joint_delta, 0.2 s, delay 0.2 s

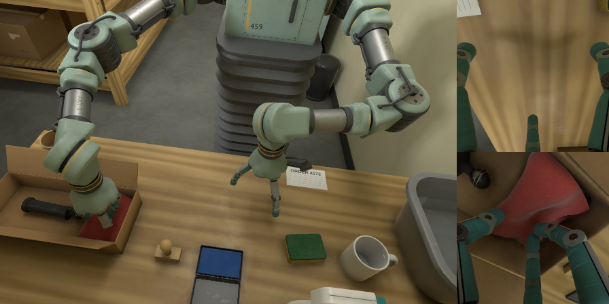R joints 77 36 -89 55 -125 94 76, 618 -355 59, 0 -4 -100, -10 99 -4, 30, tips 0 -49 147, 9 5 147, -8 5 146. L joints 74 15 -88 93 -143 111 66, 480 30 78, 0 5 -100, 91 41 3, 142, tips 0 82 146, 71 -41 147, -71 -41 147. Torso joints 466. Camera 890 -54 676, -66 -3 -75, -12 99 6

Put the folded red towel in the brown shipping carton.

R500500500499500500500489t500519504i499499500m500500500 Lt500500500i500500500m500500500
